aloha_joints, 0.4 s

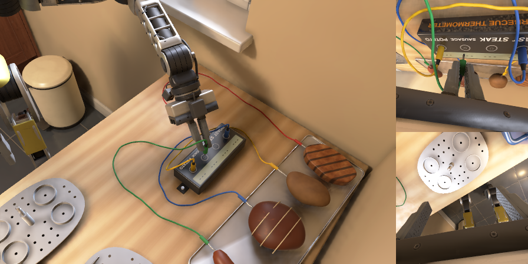R joints 105 -4 -87 63 -77 98 -112, 459 76 210, 0 0 -100, 0 -100 0, 110. L joints 60 83 -68 88 81 -41 7, 525 518 83, 67 1 -75, -1 100 2, 10. Torso joints 384. Base. Camera 885 253 718, -50 34 -80, 49 87 6
[1.054, 1.451, -1.184, 1.531, 1.421, -0.718, 0.119, 0.09, 1.831, -0.073, -1.526, 1.096, -1.350, 1.710, -1.952, 1.00, 0.384, 0.000, 0.000, 0.000]

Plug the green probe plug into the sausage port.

[1.043, 1.444, -1.188, 1.518, 1.433, -0.700, 0.110, 0.00, 1.831, -0.072, -1.526, 1.096, -1.350, 1.710, -1.952, 1.00, 0.384, 0.000, 0.000, 0.000]
